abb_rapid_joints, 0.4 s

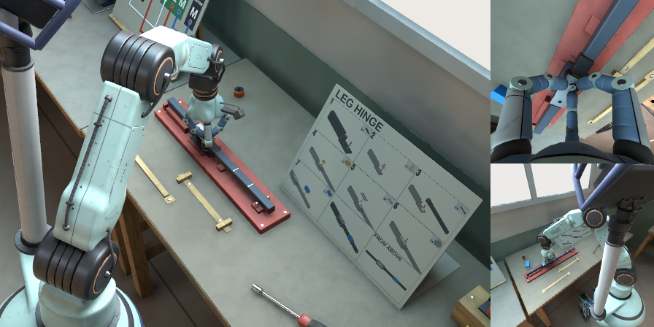R joints -45 25 98 -9 50 -143, 344 354 899, 0 -1 -100, -97 -23 1, 15, tips 0 -16 132, 14 7 132, -14 8 132. Torso joints 208. Base. Camera 2 -694 1996, 27 62 -74, 92 -39 1
MoveAbsJ [-44.8,25.3,97.7,-9.4,50.5,-142.7], vmax, fine, tool0;
g_MoveTo 15.2;
Set_thumb [0.0,-15.7,132.1];
Set_index [13.6,7.2,132.1];
Set_middle [-13.6,7.7,132.4];
Set_torso [207.8];
Set_base [0.0,0.0,0.0];

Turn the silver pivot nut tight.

MoveAbsJ [-44.8,25.4,97.5,-9.3,50.7,-169.8], vmax, fine, tool0;
g_MoveTo 14.9;
Set_thumb [0.0,-15.0,132.1];
Set_index [13.8,7.1,132.2];
Set_middle [-13.7,7.7,132.3];
